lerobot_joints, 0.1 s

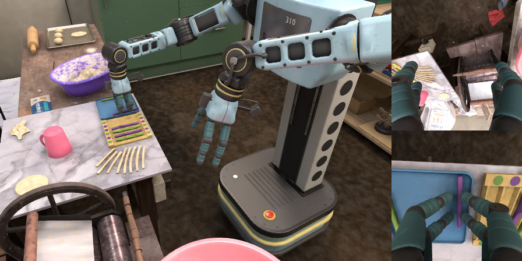R joints 46 44 -44 75 58 -93 -70, 537 -341 622, 0 0 -100, 3 100 0, 9, tips 19 -13 131, 19 13 131, -19 13 131, -19 -13 131. L joints -44 131 45 122 98 -55 -49, 471 171 801, 31 -13 -94, 38 92 0, 112, tips 19 66 131, 19 -66 131, -19 -66 131, -19 66 131. Torso joints 487. Base. Camera 749 654 1259, -37 -70 -61, -88 47 -1
{"right_j1.pos": 46.3, "right_j2.pos": 43.7, "right_j3.pos": -44.0, "right_j4.pos": 74.8, "right_j5.pos": 57.9, "right_j6.pos": -92.8, "right_j7.pos": -70.3, "right_grip.pos": 8, "right_thumb_x.pos": 18.5, "right_thumb_y.pos": -12.8, "right_thumb_z.pos": 130.9, "right_index_x.pos": 18.6, "right_index_y.pos": 12.6, "right_index_z.pos": 131.0, "right_middle_x.pos": -18.6, "right_middle_y.pos": 12.8, "right_middle_z.pos": 131.0, "right_ring_x.pos": -18.6, "right_ring_y.pos": -12.8, "right_ring_z.pos": 131.1, "left_j1.pos": -44.2, "left_j2.pos": 130.9, "left_j3.pos": 45.4, "left_j4.pos": 121.7, "left_j5.pos": 97.5, "left_j6.pos": -54.8, "left_j7.pos": -48.6, "left_grip.pos": 100, "left_thumb_x.pos": 18.6, "left_thumb_y.pos": 66.0, "left_thumb_z.pos": 131.1, "left_index_x.pos": 18.6, "left_index_y.pos": -66.1, "left_index_z.pos": 131.0, "left_middle_x.pos": -18.6, "left_middle_y.pos": -66.1, "left_middle_z.pos": 131.0, "left_ring_x.pos": -18.6, "left_ring_y.pos": 66.0, "left_ring_z.pos": 131.1, "t1.pos": 486.6, "forward.pos": 0.0, "left.pos": 0.0, "turn_left.pos": 0.0}

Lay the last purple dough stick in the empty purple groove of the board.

{"right_j1.pos": 46.1, "right_j2.pos": 43.5, "right_j3.pos": -44.0, "right_j4.pos": 74.5, "right_j5.pos": 57.8, "right_j6.pos": -92.3, "right_j7.pos": -70.4, "right_grip.pos": 9, "right_thumb_x.pos": 18.5, "right_thumb_y.pos": -12.4, "right_thumb_z.pos": 130.6, "right_index_x.pos": 18.6, "right_index_y.pos": 12.4, "right_index_z.pos": 130.9, "right_middle_x.pos": -18.6, "right_middle_y.pos": 12.8, "right_middle_z.pos": 130.8, "right_ring_x.pos": -18.6, "right_ring_y.pos": -12.6, "right_ring_z.pos": 130.8, "left_j1.pos": -44.2, "left_j2.pos": 130.9, "left_j3.pos": 45.5, "left_j4.pos": 121.6, "left_j5.pos": 97.6, "left_j6.pos": -54.8, "left_j7.pos": -48.6, "left_grip.pos": 100, "left_thumb_x.pos": 18.6, "left_thumb_y.pos": 66.0, "left_thumb_z.pos": 131.1, "left_index_x.pos": 18.6, "left_index_y.pos": -66.1, "left_index_z.pos": 131.0, "left_middle_x.pos": -18.6, "left_middle_y.pos": -66.1, "left_middle_z.pos": 131.0, "left_ring_x.pos": -18.6, "left_ring_y.pos": 66.0, "left_ring_z.pos": 131.1, "t1.pos": 486.6, "forward.pos": 0.0, "left.pos": 0.0, "turn_left.pos": 0.0}
